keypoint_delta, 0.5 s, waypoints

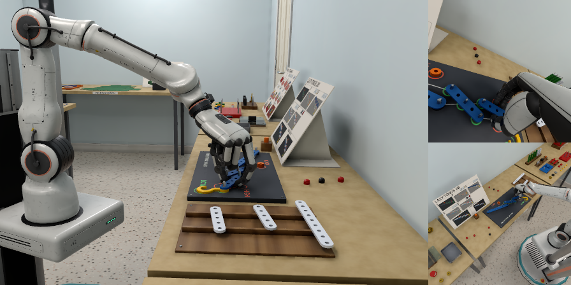R 54 345 1017, 4 100 -2, 86 -4 -50, 27, tips 22 42 176, 34 90 178, 9 91 178, -14 59 79, -32 59 72. Base. Camera 372, 0 24 97, 100 -1 0

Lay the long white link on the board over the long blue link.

R525478457494499498507499502t500500501i500501500m500500500r500498508l501498506 B500500500
